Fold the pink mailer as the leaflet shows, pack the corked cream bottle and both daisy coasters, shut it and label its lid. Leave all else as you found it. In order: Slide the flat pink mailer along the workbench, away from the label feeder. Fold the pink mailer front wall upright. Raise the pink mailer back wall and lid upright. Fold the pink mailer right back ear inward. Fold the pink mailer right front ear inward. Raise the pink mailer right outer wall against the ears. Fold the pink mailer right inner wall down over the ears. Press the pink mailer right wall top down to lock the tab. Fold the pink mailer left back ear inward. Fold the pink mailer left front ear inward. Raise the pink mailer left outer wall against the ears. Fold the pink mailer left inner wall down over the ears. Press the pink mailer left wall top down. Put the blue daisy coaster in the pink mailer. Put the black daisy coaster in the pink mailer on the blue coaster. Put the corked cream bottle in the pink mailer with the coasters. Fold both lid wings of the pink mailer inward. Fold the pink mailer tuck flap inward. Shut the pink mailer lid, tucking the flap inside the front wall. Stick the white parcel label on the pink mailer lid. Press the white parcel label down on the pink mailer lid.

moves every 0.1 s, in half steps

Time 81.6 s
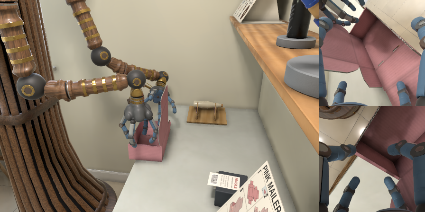C524 R475654507500600500594500467094t500443679i557500679m500556679r444500678e372584492 L492653578485542411403511522196t500610679i610500678m501390679r390500679e419578599

R501500512500430500500 L478480551e481510533
R500500510500436500500 L460472542e442520549
R501500512500434500500 L459476526502496502500t500493500i493500500m499506500r506500500e434520543
R501502512500428500500 L472488509504488508500t500488500i488500500m499512500r512500500e445512525
R512520509500440500500 L486494501507484512500t500488500i487500500m500512500r512500500e455508516
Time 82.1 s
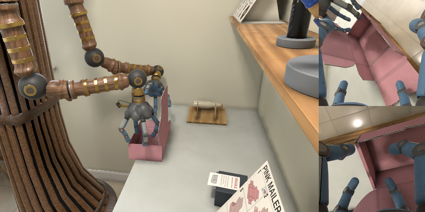C524 R476654511500600500591500541100t500440679i560500679m500560679r441500678e373584492 L485648590487545412402508519188t500604679i603500679m500396679r396500679e406582608

R530552505500464500500 L492496500507482512500t500491500i488500500m500512500r512500500
R530574503500484500500 L494498500509480512500t500494500i488500500m500512500r512500500
R514582499 L492498500509480512500t500495500i488500500m500512500r512500500
R502574498 L490496500506482510500t500495500i488500500m500512500r512500500
R496560498 L490496502506482510500t500493500i488500500m500512500r512500500
